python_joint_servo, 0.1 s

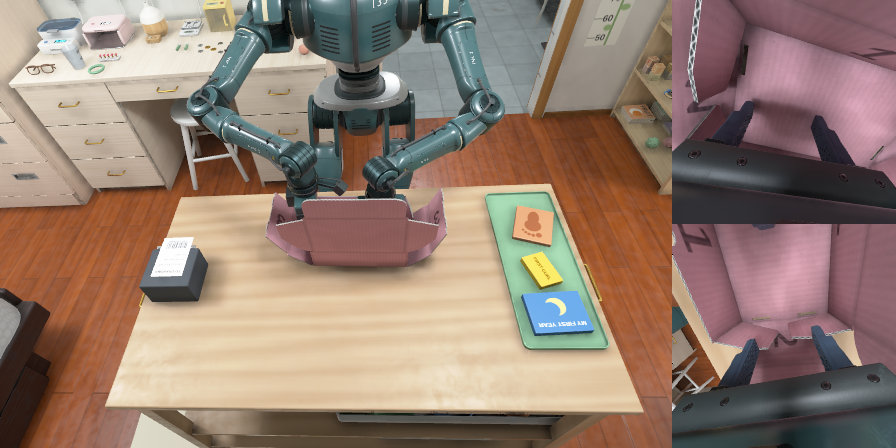R joints 71 27 -79 84 74 -92 -39, 502 -119 87, -3 0 -100, 100 7 -3, 69. L joints 62 15 -76 76 62 -89 58, 498 52 26, 0 1 -100, 1 -100 -1, 75. Torso joints 431. Base. Camera 1147 34 867, -63 -9 -77, -4 100 -9
right.servo_j([1.238, 0.474, -1.372, 1.462, 1.295, -1.597, -0.686])
right.gripper.move(0.069)
left.servo_j([1.085, 0.268, -1.324, 1.321, 1.084, -1.559, 1.004])
left.gripper.move(0.075)
torso.move(0.431)
base.move(0.000, 0.000, 0.000)

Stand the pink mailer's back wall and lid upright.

right.servo_j([1.212, 0.468, -1.380, 1.450, 1.279, -1.578, -0.628])
right.gripper.move(0.057)
left.servo_j([1.150, 0.297, -1.282, 1.416, 1.134, -1.660, 1.050])
